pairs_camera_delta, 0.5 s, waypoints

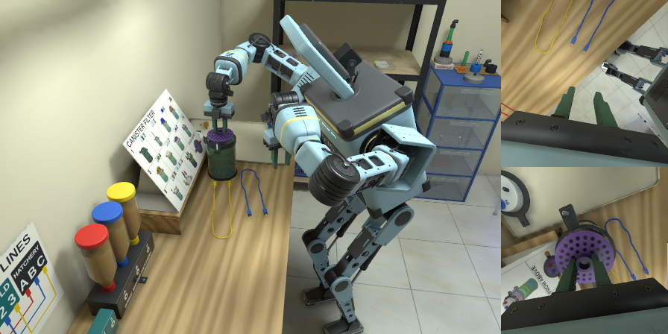R -122 -145 1553, 0 82 58, 97 14 -20, 28. L 98 -14 1237, 0 82 58, 91 -24 34, 36. Base. Camera 977, 0 -82 -57

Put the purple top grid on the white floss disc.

R: position x=+2 y=+31 z=+21 rotation rx=-0.2 ry=+0.1 rz=+0.0 grip=-12 | L: position x=-1 y=+0 z=+0 | base forward=+0 left=+0 turn_left=+0.0
